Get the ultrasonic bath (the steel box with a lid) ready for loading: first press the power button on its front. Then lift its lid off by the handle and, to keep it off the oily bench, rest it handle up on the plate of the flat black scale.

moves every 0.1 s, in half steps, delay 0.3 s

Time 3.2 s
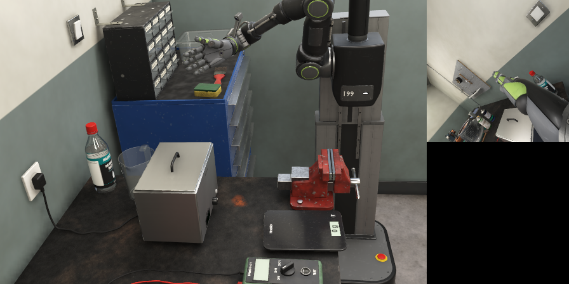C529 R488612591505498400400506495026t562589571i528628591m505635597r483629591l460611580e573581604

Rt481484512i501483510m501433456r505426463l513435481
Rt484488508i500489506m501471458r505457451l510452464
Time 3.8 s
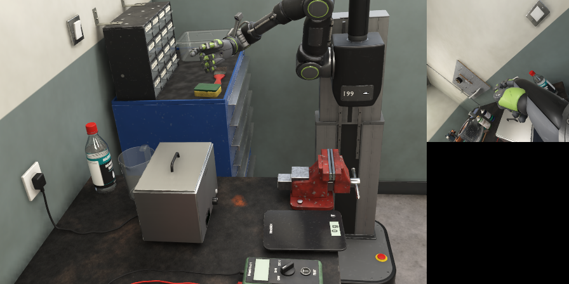C529 R488612591505498400400506495000t539575586i530607606m506546571r488544570l471544572e573581604

R497516481e477510477
R491532460497496506500l500500499e466514469
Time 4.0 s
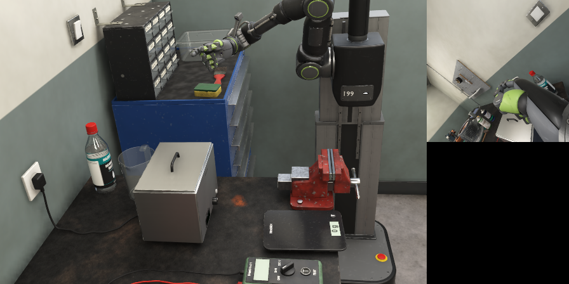C529 R488612591505498400400506495000t536573587i530605607m506546566r488543559l473542556e573581604

R486548440495494507500e459514476
R490560424495494509500e458514480
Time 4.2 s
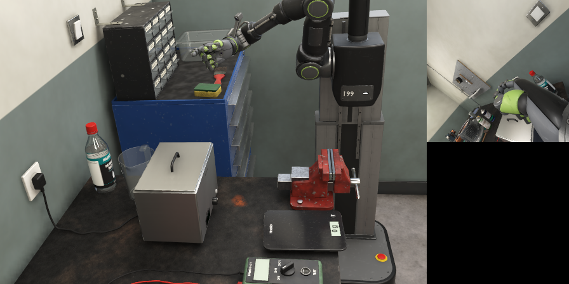C529 R488612590505498400400506495000t534571587i530604607m506546563r488543558l473542554e572581604

R498566415495496509500e465516479
R508570412495500507500e473518474
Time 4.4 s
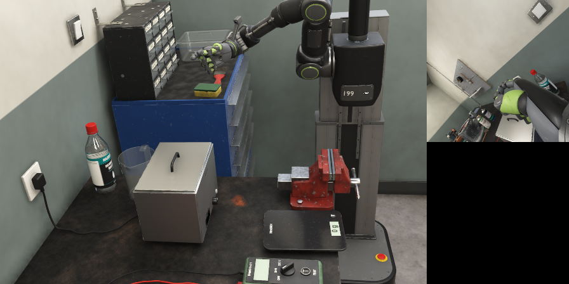C529 R487615587506497400400504494000t534571587i530604607m506547562r488543557l473542554e569583601

R516570411495502505500e482522473
R526572413497506504500
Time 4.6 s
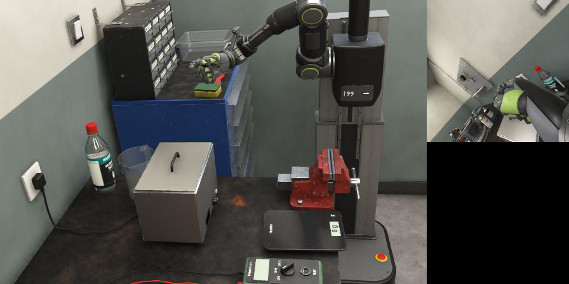C529 R485621580509495401400501491000t534571587i530604607m506547562r488543557l473542554e565584599

R534572416501508504500
R541572423504514501500
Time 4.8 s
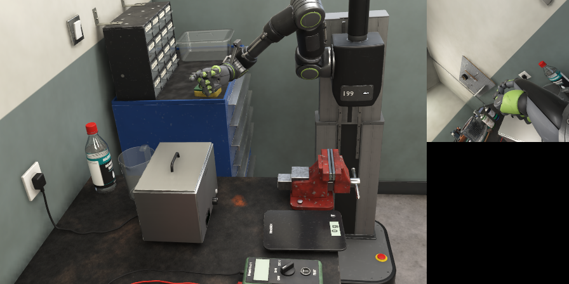C529 R485627571510494401400498490000t534571587i530604607m506547562r488543557l473542554e562586596

R547576426508516499500
R550578432511520495500e517512480
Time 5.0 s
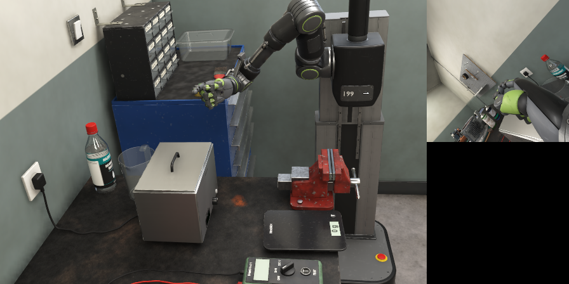C529 R487635562508492401400496492000t534571587i530604607m506547562r488543557l473542554e561588594

R551580440517524494500
R547578452519526491500
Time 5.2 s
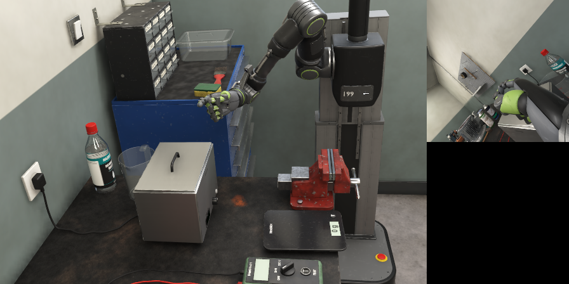C529 R491642554504493400400496496000t534571587i530604607m506547562r488543557l473542553e561590591

R542576461524526487500
R534572472526526485500
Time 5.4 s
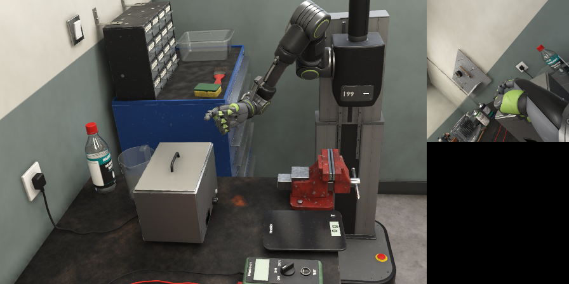C529 R495650547498497400400497503000t534571587i530604607m506547562r488543557l473542553e563592588

R529568484529524484500
R523564491529522484500e513504496
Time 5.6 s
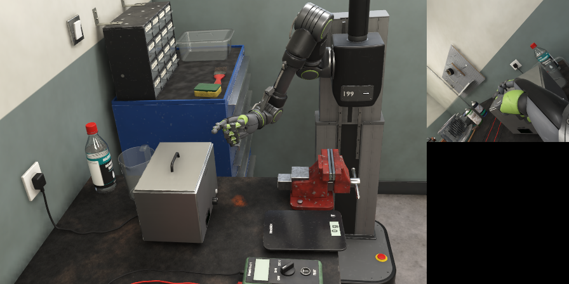C529 R500659542488503401401499512000t534571587i530604607m506547562r488543557l473542553e566593587

R519560497529522484500e508504497
R512558500529522484500
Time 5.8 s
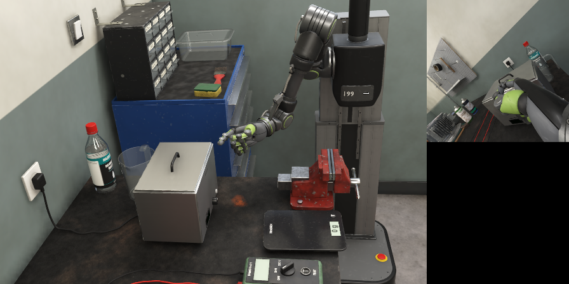C529 R503666539480513403402503521000t534571587i530604607m506547562r488543557l473542553e569594585

R508554503529520484500e503506494
R505554507529520482500e486502496
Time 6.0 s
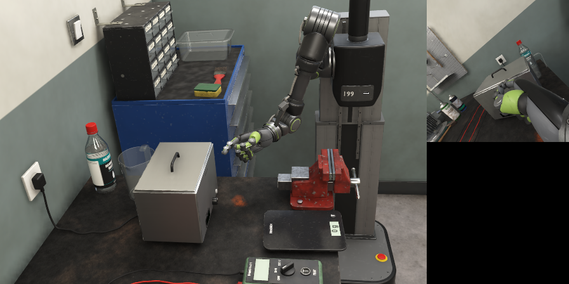C529 R505673538473523406404506529000t534571587i530604607m506547562r488543557l473542553e570594585

R503552510531520482500e480504495
R498552512531520482500
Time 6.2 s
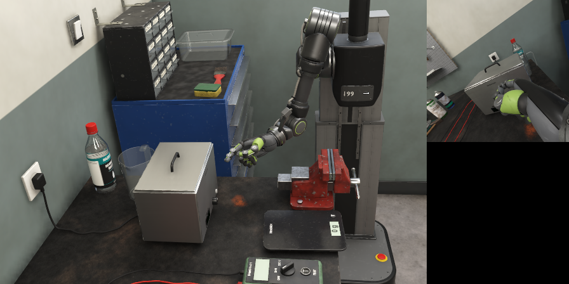C529 R506680538468534411407508537000t534571587i530604607m506547562r488543557l473542553e571595584

R496550514531518482500
R494550513531518482500
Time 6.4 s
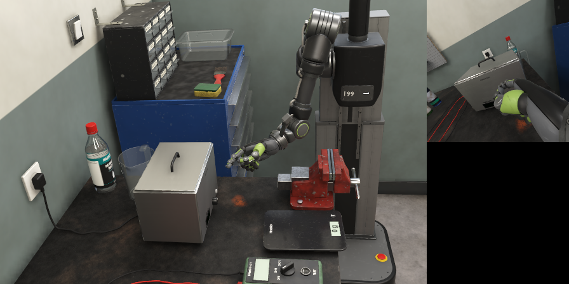C529 R506685539465544418411510544000t534571587i530604607m506547562r488543557l473542553e570595584

R492550517531516482500
R490546517529516482500
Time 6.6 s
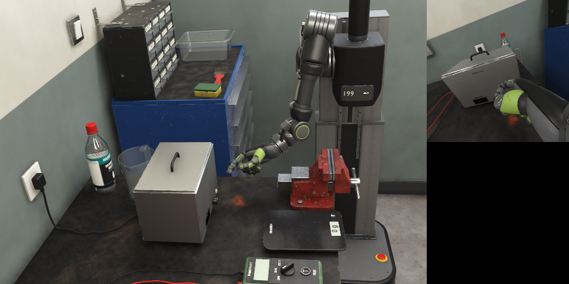C529 R506691540462555425415510551000t534571587i530604607m506547562r488543557l473542553e569596583

R489542519527514484500
R492534515522512487500
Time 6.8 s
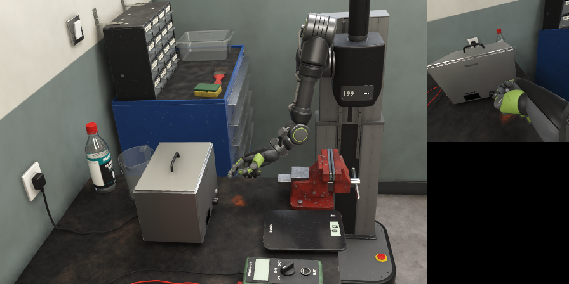C529 R505697542462565434418510557000t534571587i530604607m506547562r488543557l473542553e568598582

R494524511516508490500
R497512508509504495500
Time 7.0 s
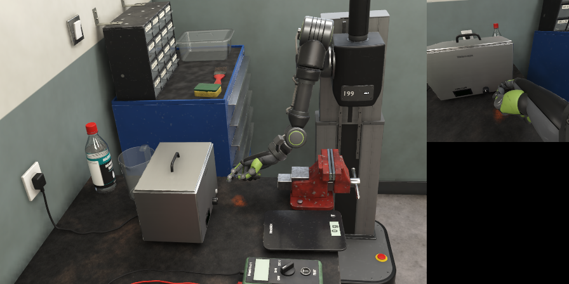C529 R504702543463573443422509562000t534571587i530604607m506547562r488543557l473542553e564599581

R499504504504502499500
R502498502
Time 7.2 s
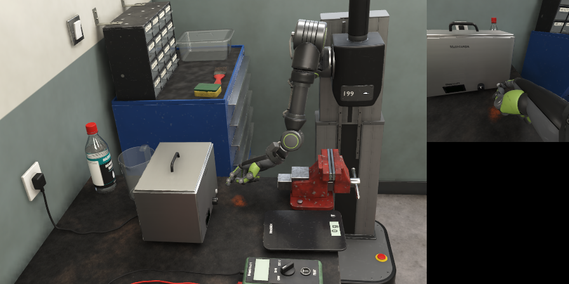C529 R503706545464579450426508566000t534571587i530604607m506547562r488543557l473542553e560601580

R502498500500500500500
hold
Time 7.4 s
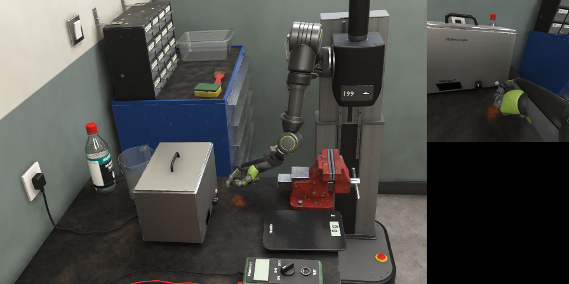C529 R503708546465582454427507568000t534571587i530604607m506547562r488543557l473542553e557602580

R500500502
R494506503
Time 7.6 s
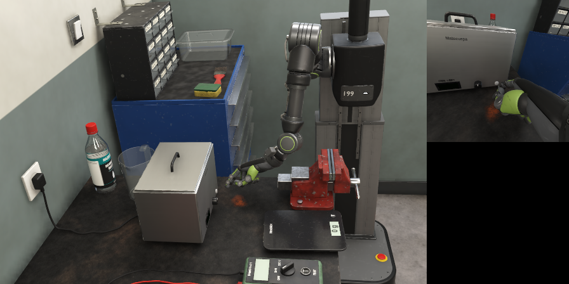C529 R503708546465582455427507568000t534571587i530604607m506547562r488543557l473542553e557602580

R488516502
R479522503
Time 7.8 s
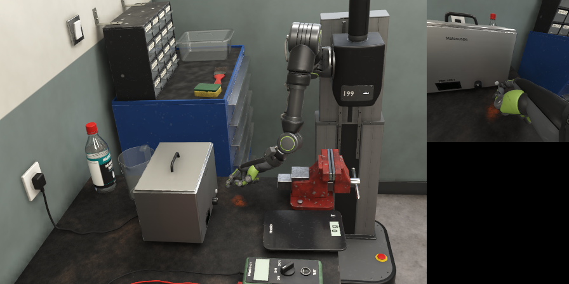C529 R503708546465582454427507568000t534571587i530604607m506547562r488543557l473542553e557602580

R473520504
R473512506
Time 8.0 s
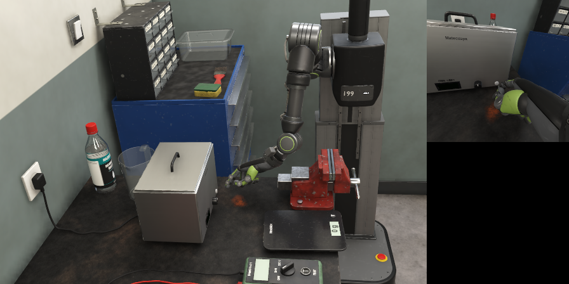C529 R502708546465582454427507568000t534571587i530604607m506547562r488543557l473542553e557602580

R477504505
R481500503
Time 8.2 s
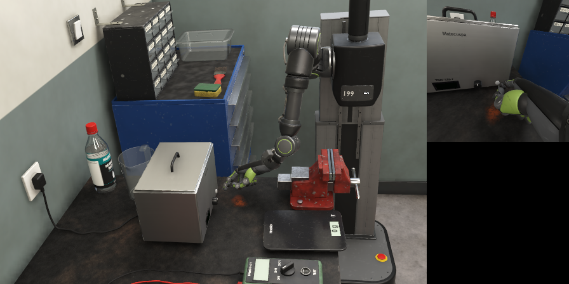C529 R500711546465582455427507568000t534571587i530604607m506547562r488543557l473542553e556605578

R483498504
hold
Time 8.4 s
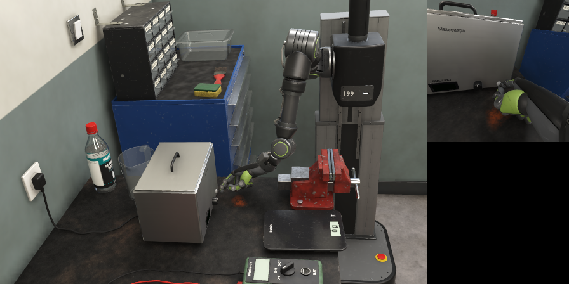C529 R497713547465582455427507568000t534571587i530604607m506547562r488543557l473542553e554606578

R496498501i502503499
R510498497i503506497
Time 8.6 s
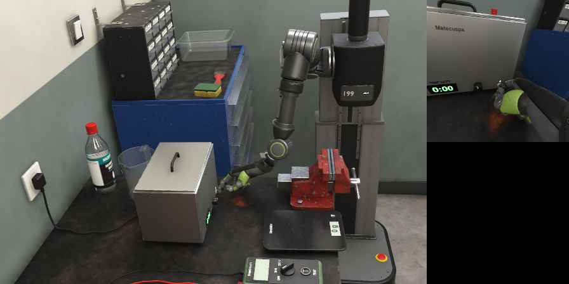C529 R495713547465582454427507568000t534571587i529602608m506547562r488543557l473542553e553607578

R527490496i504507497
R543468494i503505498e529472510
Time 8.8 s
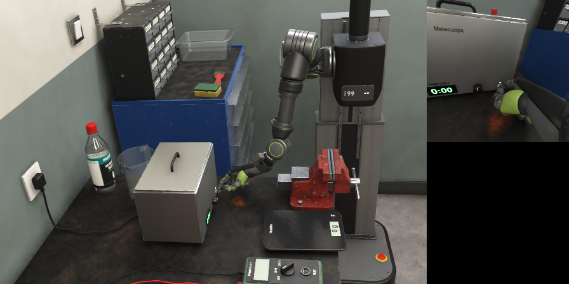C529 R494713547465582455427507568000t534571587i528599609m506547562r488543557l473542553e553607578

R549444493e531456525
R539424495i499499500e521444539
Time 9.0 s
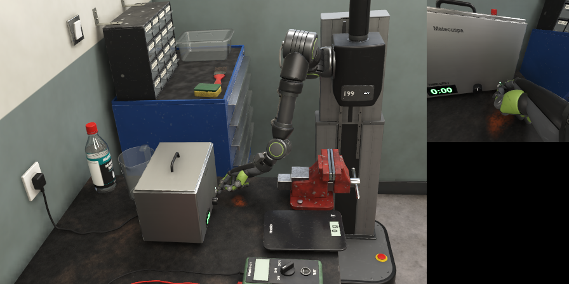C529 R495713547465582455427507568000t534571587i529600609m506547562r488543557l473542553e553607578

R520420499
R508436499
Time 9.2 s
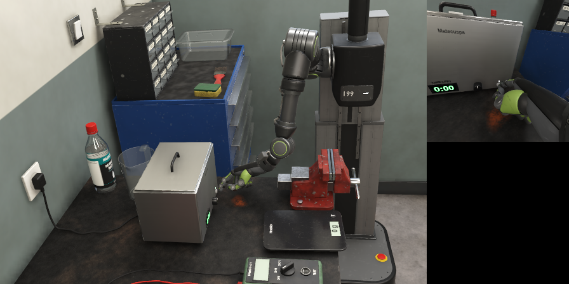C529 R498711547465582455427507568000t534571587i531605606m506547562r488543557l473542553e555604579

R506458501
R504480501
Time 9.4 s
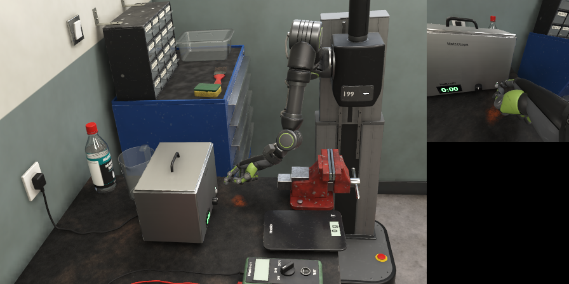C529 R503703546465582454427507568000t534571587i531605607m506547562r488543557l473542553e558599582

Ri500500501
hold
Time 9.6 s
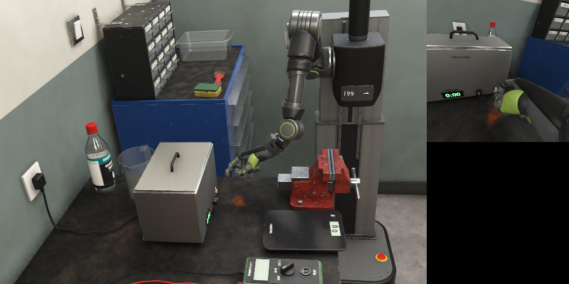C529 R503696546465582454427507568000t534571587i530604607m506547562r488543557l473542553e558594587

hold
R502498500
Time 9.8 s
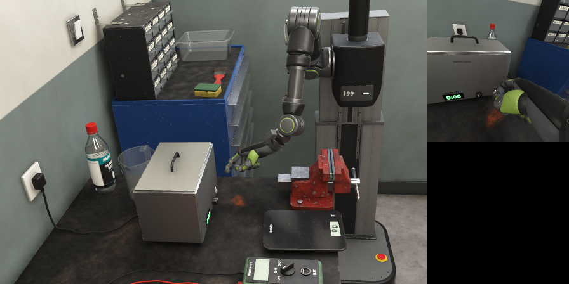C529 R504694546465582454427507568000t534571587i530604607m506547562r488543557l473542553e558592589

hold
hold
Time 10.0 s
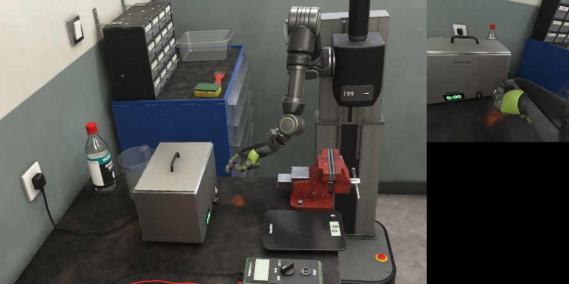C529 R504694546465582454427507568000t534571587i530605607m506547562r488543557l473542553e558593589

R504496501
R504496501
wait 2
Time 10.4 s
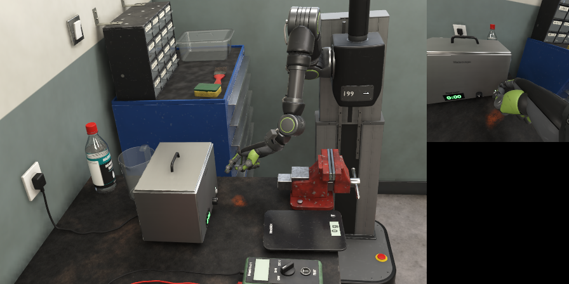C529 R504694546465582454427507568000t534571587i530604607m506547562r488543557l473542553e558593589

Rt500500501
Rt499493508i499499500m500499504r500500501
Rt496474521i497498501m500499522r500495514l501498506
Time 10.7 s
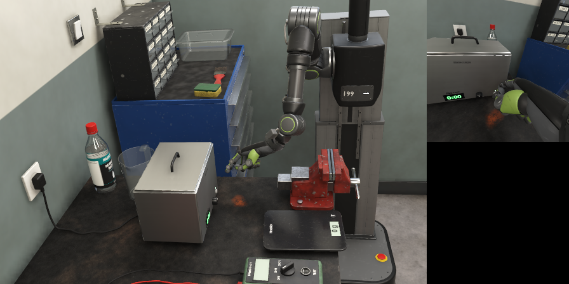C529 R504694546465582454427507568000t534571587i530604607m506547562r488543557l473542553e558592589

Rt491452526i495496502m500518545r499504539l500500524
Rt488438519i496497502m500548547r499533552l498521541
Rt488455509m501552531r499560539l495550534
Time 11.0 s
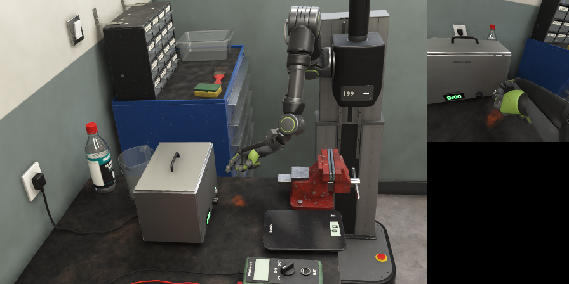C529 R504694546465582454427507568000t533568591i530604608m506546564r488543558l473542554e558592589

Rt490471501r498554517l497552516
Rt493484498m501517500r502530500l500536499
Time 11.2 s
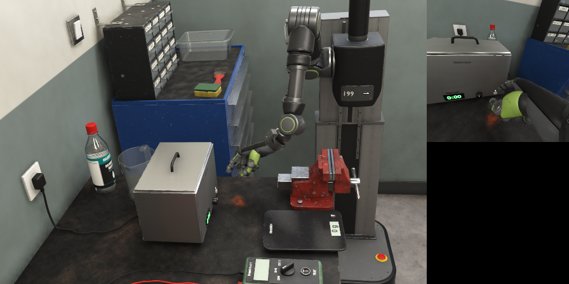C529 R504694546465582454427507568019t529541610i527602609m505550595r489540583l474539568e558592589

Rm500509499r502510497
R502494500t498499499i499497501m500498499r502498499l501501500
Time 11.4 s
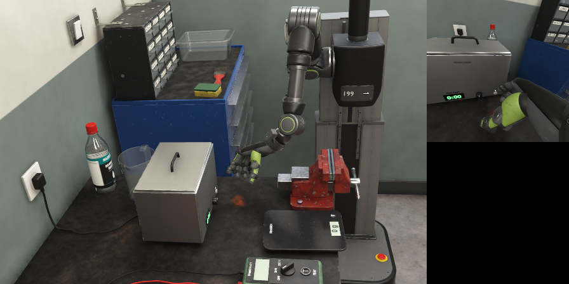C529 R504694546465582454427507568068t521510615i526601609m506589615r486581614l470571598e558592589

R500480500502496502500t500508500i499492503m500490500r501492500l501494503
R498462502503494505500t500512500i500489503m500488500r500487500l501493503
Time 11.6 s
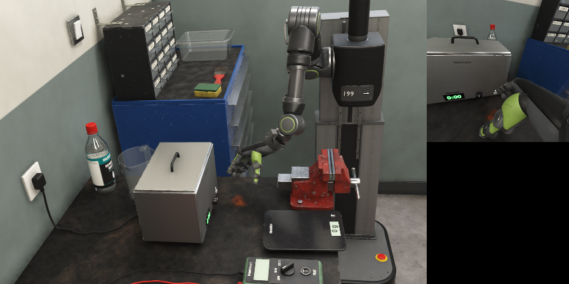C529 R504694546465582454427507568081t517502614i525600610m507597615r487597612l470592594e558592589

R494434503507490507500t500511500i500490502m500488500r500488500l501491503
R489412505511486508500t500510500i500491502m500488500r500488500l501491503
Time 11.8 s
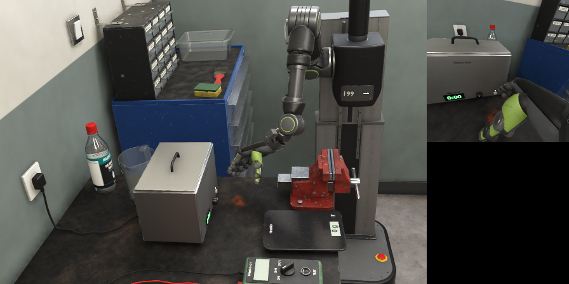C529 R504693546465582454427507568081t516501613i525599610m506597614r488596611l471592594e558592589

R483394504515484508500t500510500i500491502m500488500r500487500l500491502
R477390503517482510500t500509500i500492501m500488500r500488500l500492502
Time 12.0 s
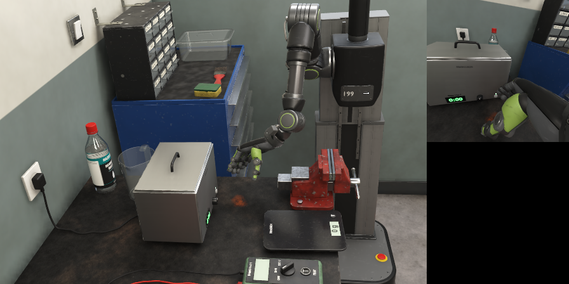C529 R503689546465582455425505566066t516508614i525592612m507589614r488588611l472587596e559591591

R466396497518478513500t500509500i500491501m500495500r500495500l500492501
R455408492520476515500t500510500i500491501m500494500r500496500l500497501e500484542
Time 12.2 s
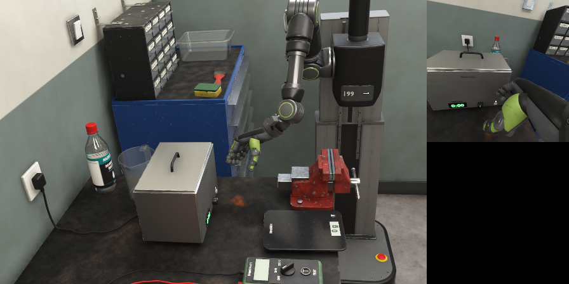C529 R502680546465583457422500562055t516514614i525587613m506582614r488581611l472582597e559587596

R441426488522474515500t500509500i500490500l500497500e493492523
R432446484524472515500t500505499i500499500m500496500e485500508
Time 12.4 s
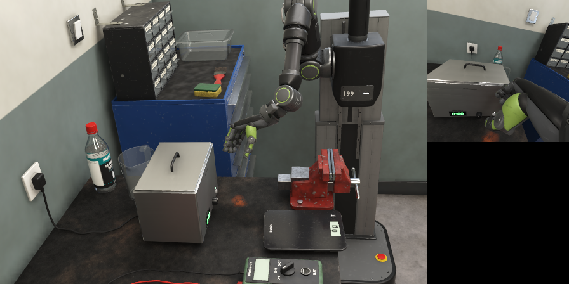C529 R499669546465584459418494557043t516519614i525582614m506575614r488573611l472577599e559583604

R424468481524472515500t501516495i499494500m500494499
R418482478524472515500t500502500i500498500m500499500
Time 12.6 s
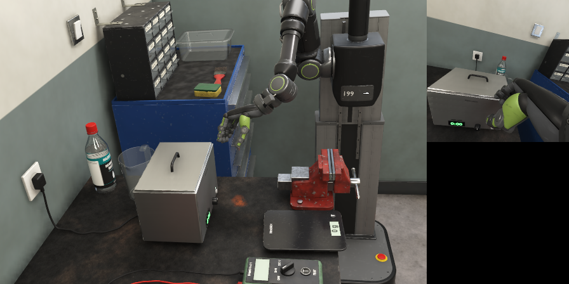C529 R494660546465586462414486549034t516524614i525576614m506573615r489572611l472574599e558581609

R415494476524472515500t501508498i500495499m500498499
R413500476522472515500t500495502i501500500m500503500l501498501
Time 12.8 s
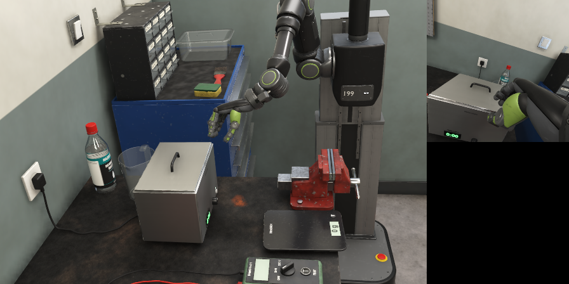C529 R487655544464587466410478539028t516528613i525574614m506571614r489571611l472573599e557581610

R420504479520474515500i500501500m500502500
R428504482518478515500
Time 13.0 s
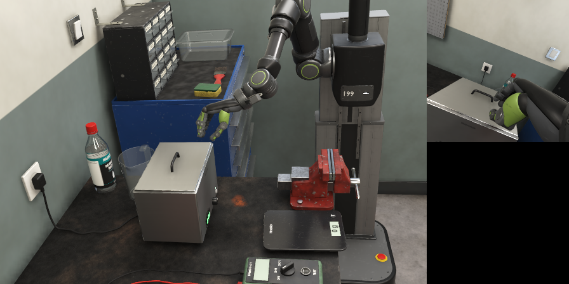C529 R478654542463588470409471528019t517534612i524570614m506568614r489571611l472573599e554582609

R449502487512484512500l500501500
R467502491509490507500
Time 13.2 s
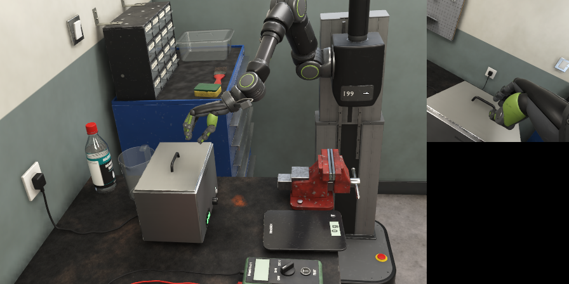C529 R469654540461588474408464516020t517533612i525569614m506569614r489571611l472572599e550584606

R487500494
hold
